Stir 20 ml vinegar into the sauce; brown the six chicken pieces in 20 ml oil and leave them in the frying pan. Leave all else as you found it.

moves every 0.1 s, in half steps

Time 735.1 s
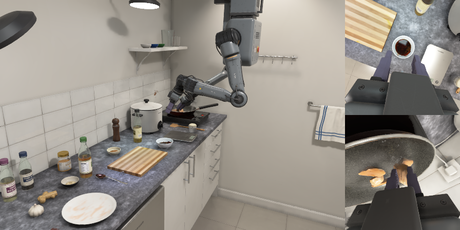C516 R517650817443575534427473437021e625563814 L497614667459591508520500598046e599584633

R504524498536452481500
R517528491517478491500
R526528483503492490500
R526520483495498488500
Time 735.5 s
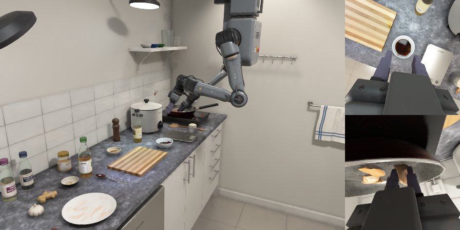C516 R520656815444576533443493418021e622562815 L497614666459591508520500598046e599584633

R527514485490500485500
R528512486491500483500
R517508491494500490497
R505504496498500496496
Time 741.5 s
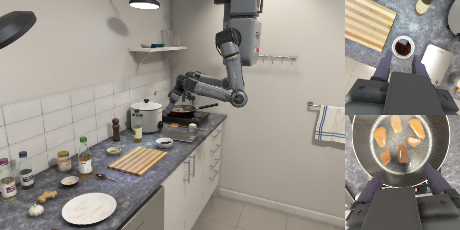C516 R533632825487599508542499591094e611584768 L497614667459591508520500598046e599584633

hold
hold
R500500500500500500500
R499502502500502500461
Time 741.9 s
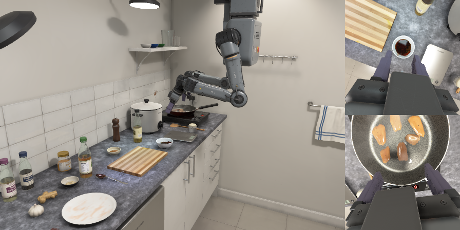C516 R533631825491599505543500590094e610583768 L497614667459591508520500598046e599584633

R494514510498516499500
R487528523498532496500
R479546537496552495500
R475560548494568494500
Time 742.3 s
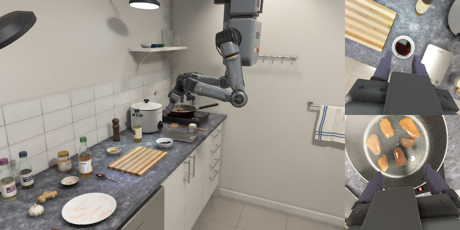C516 R530637830494600504563501578083e607581774 L497614667459591508520500598046e599584633

R472568553492574493500
R472570549492572493500
R481564533495552497500
R490558517498526499500
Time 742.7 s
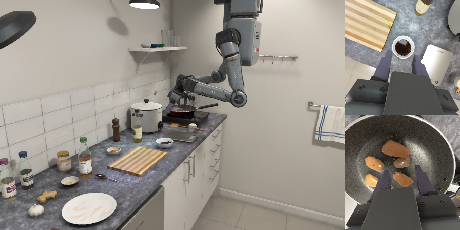C516 R525650839500600500591500541055e593572785 L497614667459591508520500598046e599584633

R497552505500510500500
R497540501
R498522499
R500506500
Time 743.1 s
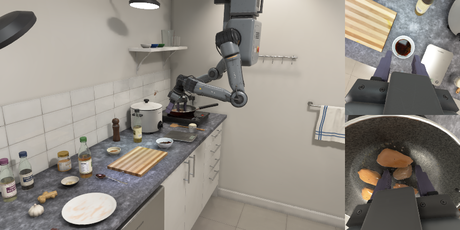C516 R525660840500600500594500534055e588568788 L497614667459591508520500598046e599584633

hold
hold
hold
hold
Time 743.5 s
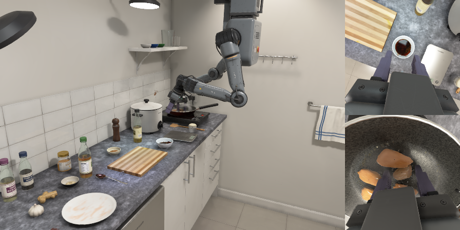C516 R525660840500600500594500534055e588568788 L497614667459591508520500598046e599584633

hold
hold
hold
hold
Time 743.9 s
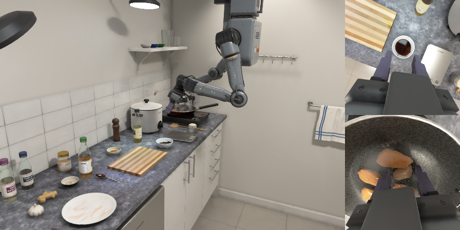C516 R525660840500600500594500534055e589568788 L497614667459591508520500598046e599584633

hold
hold
hold
hold
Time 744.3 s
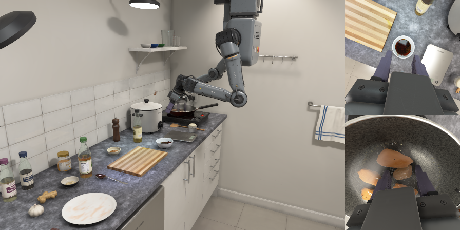C516 R525660840500600500594500534055e589568788 L497614667459591508520500598046e599584633

hold
hold
hold
hold
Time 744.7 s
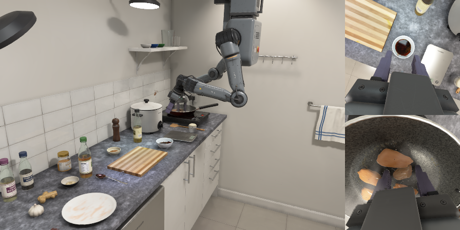C516 R525660840500600500594500534055e589568788 L497614667459591508520500598046e599584633

hold
hold
hold
hold
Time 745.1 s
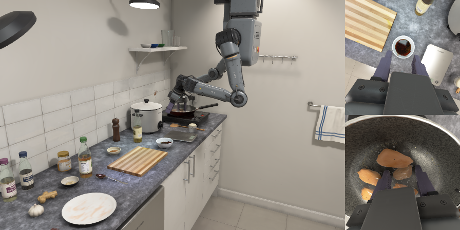C516 R525660840500600500594500534055e588568788 L497614667459591508520500598046e599584633

hold
hold
hold
hold
